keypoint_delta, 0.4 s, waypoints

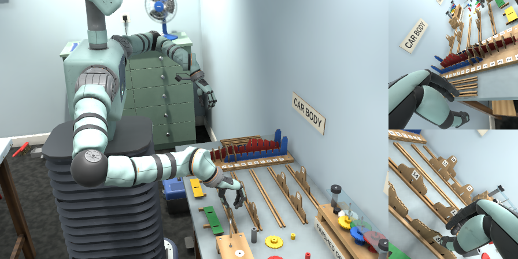R 76 699 915, 3 100 1, 99 -3 16, 13, tips 13 26 104, 18 52 105, 3 52 106. L 20 614 1508, 0 100 0, -76 0 65, 30, tips 12 -18 105, 18 -60 106, 4 -61 105. Base. Camera 751, -2 43 90, 100 5 0

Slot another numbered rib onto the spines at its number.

R498515500496500500505500501t500500500i500500500m500500499 L500500500496500503503500497t500500500i500500500m500500500 B500500500
